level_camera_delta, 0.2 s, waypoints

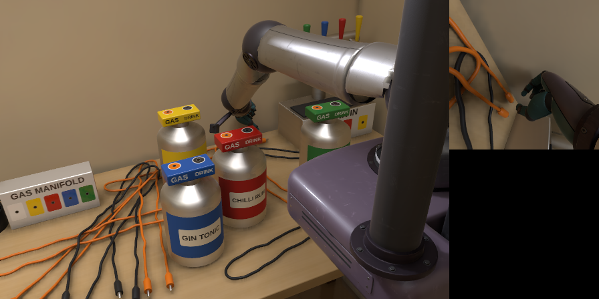R 61 633 1242, 55 78 29, -44 -3 90, 10, tips 15 29 124, 15 65 125, 6 44 75, -10 40 66, -21 39 60. Base. Camera 1464, -2 50 87, 100 5 0

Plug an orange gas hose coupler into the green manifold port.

R502505502500500500501t500500500i499500500m500500500r500500500l500500500 B500500500
